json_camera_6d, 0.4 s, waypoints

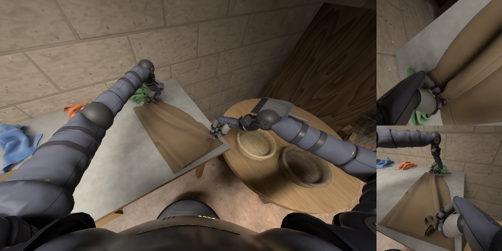R 112 46 570, -49 71 50, -50 -70 51, 0, tips 12 38 125, 21 50 126, 4 54 127, -13 47 121, -28 49 109. L -226 -137 750, -50 71 50, -50 23 -83, 1, tips 15 -34 125, 21 -50 125, 6 -51 125, -13 -47 122, -28 -88 110. Base. Head 0 53. Camera 1364, 0 -61 -80
{"right": {"position": [0.112, 0.046, 0.570], "rotation": [-0.716, -0.003, -0.698, -0.496, -0.702, 0.511], "gripper": 0.000, "thumb": [0.012, 0.038, 0.125], "index": [0.021, 0.050, 0.126], "middle": [0.004, 0.054, 0.127], "ring": [-0.013, 0.047, 0.121], "little": [-0.028, 0.049, 0.109]}, "left": {"position": [-0.226, -0.137, 0.750], "rotation": [0.705, 0.669, -0.237, -0.501, 0.232, -0.834], "gripper": 0.001, "thumb": [0.015, -0.034, 0.125], "index": [0.021, -0.050, 0.125], "middle": [0.006, -0.051, 0.125], "ring": [-0.013, -0.047, 0.122], "little": [-0.028, -0.088, 0.110]}, "base": [0.000, 0.000, 0.000], "head": [0.000, 0.919]}

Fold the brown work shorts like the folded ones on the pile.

{"right": {"position": [0.069, 0.031, 0.507], "rotation": [-0.683, 0.126, -0.719, -0.585, -0.684, 0.436], "gripper": 0.000, "thumb": [0.019, 0.073, 0.107], "index": [0.019, 0.030, 0.116], "middle": [0.005, 0.041, 0.120], "ring": [-0.013, 0.048, 0.121], "little": [-0.028, 0.050, 0.109]}, "left": {"position": [-0.232, -0.142, 0.737], "rotation": [0.713, 0.657, -0.247, -0.520, 0.259, -0.814], "gripper": 0.000, "thumb": [0.019, -0.069, 0.108], "index": [0.019, -0.029, 0.115], "middle": [0.005, -0.043, 0.121], "ring": [-0.013, -0.048, 0.122], "little": [-0.028, -0.089, 0.110]}, "base": [0.000, 0.000, 0.000], "head": [-0.001, 0.919]}
